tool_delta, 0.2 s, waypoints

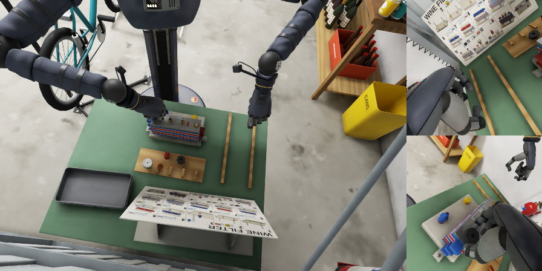R -120 822 476, 1 100 0, 98 0 18, 18, tips 15 23 124, 15 69 125, 7 43 74, -10 40 66, -22 39 59. L 235 800 462, 0 100 0, 13 0 99, 17, tips 17 -24 106, 17 -69 107, 6 -43 74, -9 -40 66, -22 -39 59. Camera 1751, 7 90 44, 100 -8 0

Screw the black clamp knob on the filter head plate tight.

R500500500500500500484t501508499i501490498m500500499r500500500l500500500 L500500500500500500501t500500500i500500500m500500499r500500500l500500500
